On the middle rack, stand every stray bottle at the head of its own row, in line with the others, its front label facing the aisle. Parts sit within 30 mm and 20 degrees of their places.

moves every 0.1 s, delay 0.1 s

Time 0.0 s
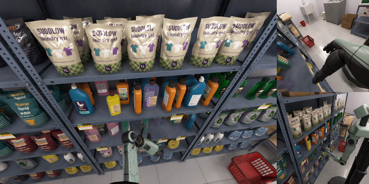C539 R534695347538571560569522431115t519487648i527625649m505626650r484626645e497667248 E480540

hold
B499500503
B495500509
B490500519
B485500528
R499499498 B481499537
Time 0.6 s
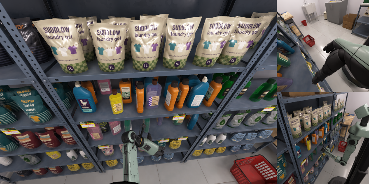C539 R534695346538571560569522431115t519487648i527625649m505626650r484626645e497667248 E480540

B477499544
B474499550
B472499554
B469498559
R500500500 B467498562
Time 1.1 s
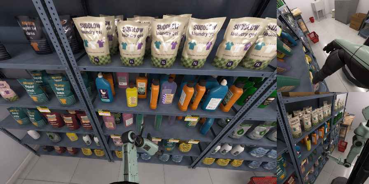C539 R534695346538571560569522431115t519487648i527625649m505626650r484626645e497667250 E480540

B467498563
B468498562
B468498561
B469498558
B472498554
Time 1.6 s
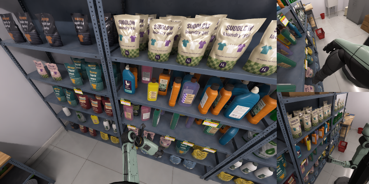C539 R534695347538571560569522431115t519487648i527625649m505626650r484626645e497667250 E480540

B475498548
B478499540
B482499533
R501500501 B486499526
B491499518
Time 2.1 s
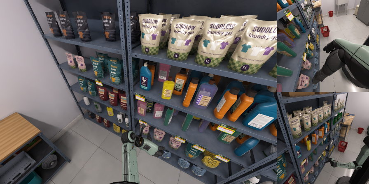C539 R534695347538571560569522431115t519487648i527625649m505626650r484626645e497667249 E480540

R501500500 B496499508
B499500500
B500500492
B501499484
B501499477
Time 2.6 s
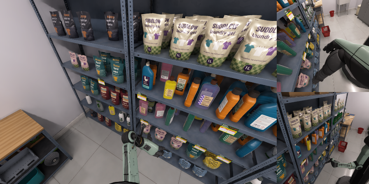C539 R534695346538571560569522431115t519487648i527625649m505626650r484626645e497667248 E480540

R501500500 B501499470
B502499463
B502499457
B502499452
B502499447
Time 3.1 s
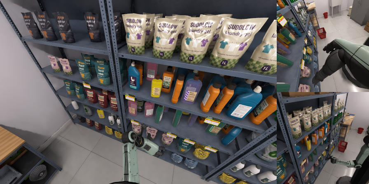C539 R535695347538571560569522431115t519487648i527625649m505626650r484626645e497667248 E480540

B502499443
B502499439
B502499437
R501500500 B503499436
B503499435
